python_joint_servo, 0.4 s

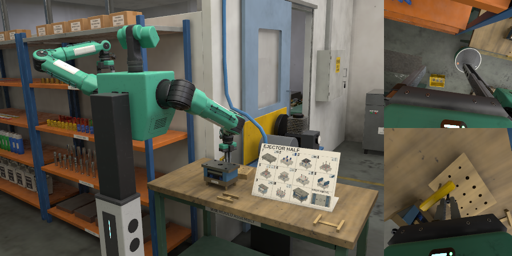R joints 61 13 -80 50 -114 74 -29, 709 -119 97, 0 0 -100, 92 -39 0, 12. L joints 42 123 -18 120 125 -100 17, 301 504 642, 0 0 -100, 0 -100 0, 110. Torso joints 867. Base. Camera -1069 -1122 773, 79 57 -22, 58 -82 -4
right.servo_j([1.060, 0.232, -1.398, 0.874, -1.985, 1.287, -0.512])
right.gripper.move(0.012)
left.servo_j([0.728, 2.139, -0.316, 2.101, 2.185, -1.745, 0.291])
left.gripper.move(0.110)
torso.move(0.867)
base.move(0.000, 0.000, 0.000)

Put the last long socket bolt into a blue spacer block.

right.servo_j([1.106, 0.282, -1.389, 0.988, -1.967, 1.361, -0.461])
right.gripper.move(0.000)
